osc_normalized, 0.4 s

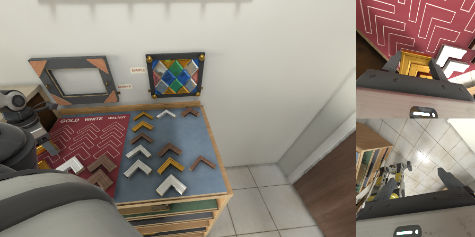R 273 -374 360, 0 0 -100, 0 -100 0, 110. L 116 638 81, 0 0 -100, -8 -100 0, 71. Base. Head 35 43. Camera 108 48 544, 60 42 -68, 57 -82 0

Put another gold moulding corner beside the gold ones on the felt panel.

[0.000, 0.000, 0.000, 0.000, 0.000, 0.000, -1.00, -0.061, 0.057, -0.092, -0.005, -0.003, 0.015, -0.11, 0.000, 0.000, 0.000, 0.000, 0.000]
